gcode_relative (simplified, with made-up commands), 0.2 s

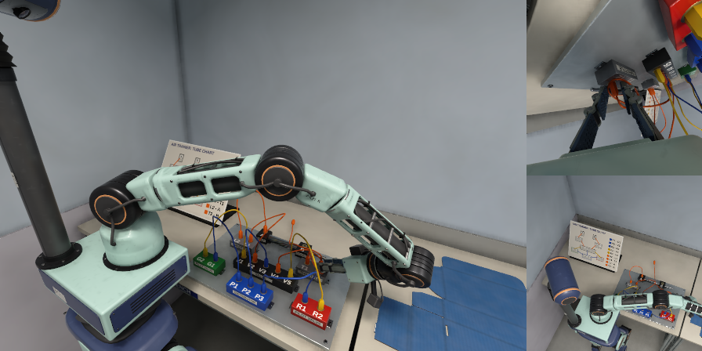R 360 -399 70, 35 72 -60, -87 49 9, 28. Base. Camera -262 -520 617, 80 45 -39, 49 -87 2

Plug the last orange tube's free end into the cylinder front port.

G91 G1 X-4.7 Y-8.9 Z9.4
